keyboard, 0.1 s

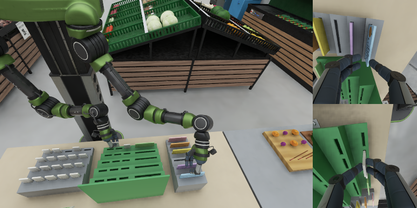R -206 811 438, 26 97 1, -11 2 99, 2, tips 0 -10 145, 12 9 147, -12 9 147. L 201 707 265, -16 97 -18, 14 -16 -98, 18, tips 0 18 146, 12 -17 146, -12 -17 146. Base. Camera 1730, 4 72 69, 100 -5 0

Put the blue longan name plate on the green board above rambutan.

R> d2 f2 x2 L> d3 f3 s2 x1
